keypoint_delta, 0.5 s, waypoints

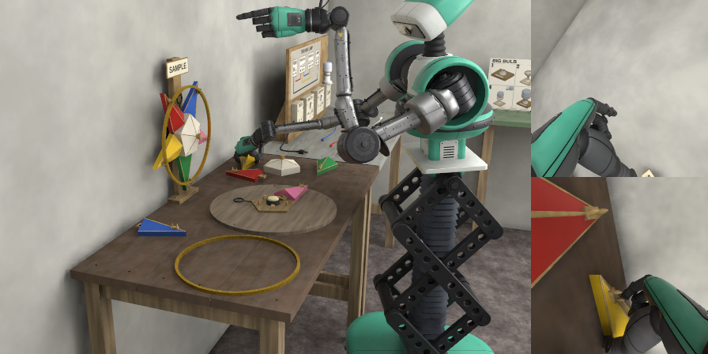R -72 706 2242, 12 76 64, -98 -1 19, 37, tips 15 11 124, 15 82 125, 6 44 71, -10 40 63, -21 39 57. L -27 110 1607, -77 13 63, 64 10 76, 72, tips 15 12 123, 15 -106 124, 6 -44 74, -10 -40 66, -21 -39 60. Base. Camera 720, 0 33 95, 100 0 0

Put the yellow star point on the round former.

R501484500485499503515499497t500512499i501488499m500500493r500501494l500501495 L500500500497499497503500503t500500500i500500500m500500500r500500500l500500500 B500500500
